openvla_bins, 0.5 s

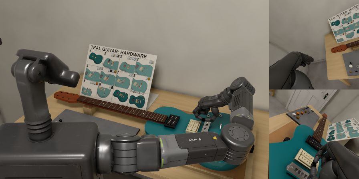R 294 134 1168, -10 83 56, -92 -29 27, 3, tips 18 34 106, 18 59 108, 6 45 63, -10 42 56, -22 42 51. L -518 -152 980, 3 86 51, -1 52 -86, 96, tips 15 12 123, 21 -106 124, 4 -106 125, -13 -107 122, -28 -104 102. Base. Camera 817, -2 -86 -51

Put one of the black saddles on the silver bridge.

139 142 136 128 128 128 0 128 128 128 128 128 128 128 128 128 128 128 128 128 128 128 128 128 128 128 128 128 255 128 128 128 128 128 128 128 128 128 128 128 128 128 128 128 128 128 128
